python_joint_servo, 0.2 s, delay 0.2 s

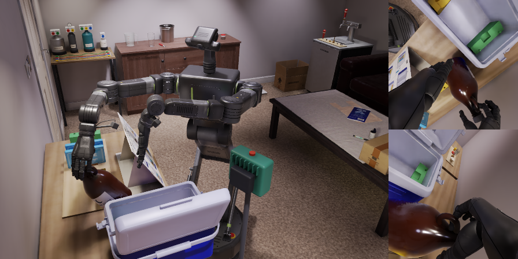R joints 98 42 -90 64 83 -60 -3, 665 -316 1050, 4 -19 -98, 92 40 -4, 63, tips 15 -9 124, 21 45 109, 4 93 125, -12 93 122, -27 92 108. L joints 101 -4 -84 60 -92 68 9, 590 -189 1122, 53 -76 -37, 19 -32 93, 28, tips 55 -104 75, 27 -142 99, 4 -152 103, -18 -145 97, -40 -123 85. Torso joints 312. Base. Camera 1522 403 1817, -83 -27 -49, -31 95 0
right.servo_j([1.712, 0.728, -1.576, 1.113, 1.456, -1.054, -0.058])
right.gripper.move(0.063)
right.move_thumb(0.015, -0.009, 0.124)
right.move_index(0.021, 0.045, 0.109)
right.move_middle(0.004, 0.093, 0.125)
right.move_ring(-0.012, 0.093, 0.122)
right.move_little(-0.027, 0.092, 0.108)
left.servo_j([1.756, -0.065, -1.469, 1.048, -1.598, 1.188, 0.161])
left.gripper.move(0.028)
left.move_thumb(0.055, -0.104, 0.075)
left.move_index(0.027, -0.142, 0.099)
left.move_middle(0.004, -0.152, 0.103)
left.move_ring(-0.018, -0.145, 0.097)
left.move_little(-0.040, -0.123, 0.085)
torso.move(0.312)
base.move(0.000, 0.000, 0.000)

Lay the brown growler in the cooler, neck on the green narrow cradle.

right.servo_j([1.733, 0.729, -1.559, 1.099, 1.465, -1.063, -0.072])
right.gripper.move(0.049)
right.move_thumb(0.015, -0.009, 0.123)
right.move_index(0.018, 0.034, 0.098)
right.move_ring(-0.012, 0.093, 0.121)
right.move_little(-0.028, 0.094, 0.107)
left.servo_j([1.754, -0.076, -1.470, 1.035, -1.598, 1.187, 0.157])
left.gripper.move(0.030)
left.move_thumb(0.056, -0.104, 0.075)
left.move_index(0.027, -0.144, 0.097)
left.move_middle(0.004, -0.153, 0.103)
left.move_little(-0.039, -0.122, 0.086)
torso.move(0.313)
base.move(0.000, 0.000, -0.001)
